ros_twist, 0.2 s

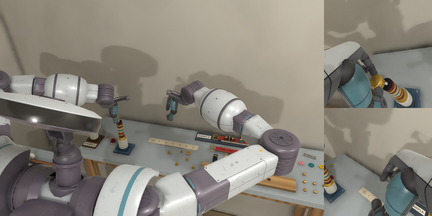R 759 -66 1095, -13 41 -90, 94 33 1, 29, tips 24 24 133, 25 93 135, 9 54 93. L 737 221 1039, 0 0 -100, -86 -51 0, 15, tips 25 -33 133, 26 -82 135, 9 -55 79. Camera -344 -437 1934, 78 28 -57, 29 -95 -7

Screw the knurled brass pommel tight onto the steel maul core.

right_twist: {linear: {x: 0.000, y: 0.000, z: 0.000}, angular: {x: 0.00, y: 0.00, z: 0.00}}
right_gripper: {position: 0.029}
right_thumb: {thumb_x: 0.000, thumb_y: 0.000, thumb_z: 0.000}
right_index: {index_x: 0.000, index_y: 0.000, index_z: 0.000}
right_middle: {middle_x: 0.000, middle_y: 0.000, middle_z: 0.000}
left_twist: {linear: {x: 0.021, y: -0.038, z: -0.014}, angular: {x: 0.00, y: 0.00, z: 0.00}}
left_gripper: {position: 0.000}
left_thumb: {thumb_x: 0.000, thumb_y: 0.000, thumb_z: 0.000}
left_index: {index_x: 0.000, index_y: 0.000, index_z: 0.000}
left_middle: {middle_x: 0.000, middle_y: 0.000, middle_z: 0.000}
